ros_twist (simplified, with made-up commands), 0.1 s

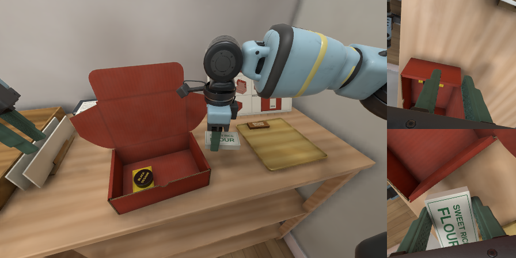R 499 -153 976, 0 -1 -100, 95 -31 1, 53. L 519 247 1043, 3 -25 -97, 100 8 1, 30. Base. Head -14 39. Camera 217 -22 1259, 75 -19 -63, -25 -97 0

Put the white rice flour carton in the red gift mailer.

right_twist: {linear: {x: 0.006, y: 0.279, z: -0.018}, angular: {x: 0.04, y: 0.03, z: 0.80}}
right_gripper: {position: 0.052}
left_twist: {linear: {x: 0.000, y: 0.000, z: 0.000}, angular: {x: 0.00, y: 0.00, z: 0.00}}
left_gripper: {position: 0.030}
cmd_vel: {linear: {x: 0.000, y: 0.000}, angular: {z: 0.00}}
head: {pan: 0.00, tilt: 0.00}
